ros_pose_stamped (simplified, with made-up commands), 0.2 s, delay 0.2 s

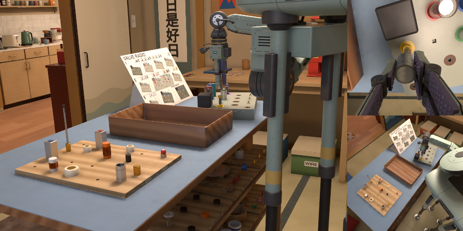R 600 -139 161, 0 1 -100, 38 -92 -1, 25. Base. Camera -558 1004 439, 77 -59 -25, -62 -78 -4
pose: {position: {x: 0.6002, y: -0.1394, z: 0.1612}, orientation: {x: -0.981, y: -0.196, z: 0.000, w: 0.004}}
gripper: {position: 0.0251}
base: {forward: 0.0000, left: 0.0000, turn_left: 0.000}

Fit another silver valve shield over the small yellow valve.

pose: {position: {x: 0.6021, y: -0.1428, z: 0.1491}, orientation: {x: -0.980, y: -0.197, z: -0.001, w: 0.000}}
gripper: {position: 0.0002}
base: {forward: 0.0000, left: -0.0002, turn_left: 0.000}
